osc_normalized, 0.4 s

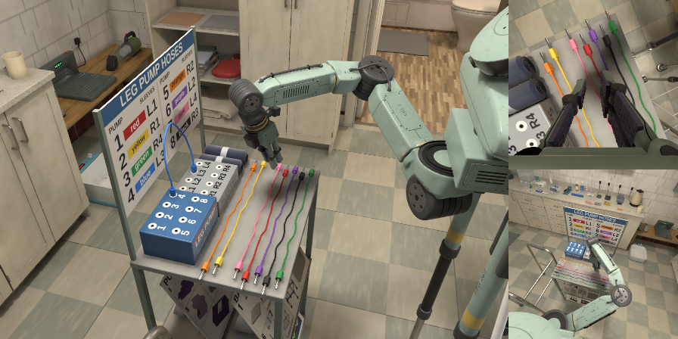R 648 -159 115, -22 -29 -93, -87 50 5, 22. Camera 479 859 858, 17 -78 -60, -98 -20 -1

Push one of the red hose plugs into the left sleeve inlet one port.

[-0.164, -0.309, -0.096, -0.071, 0.184, 0.371, 0.64]
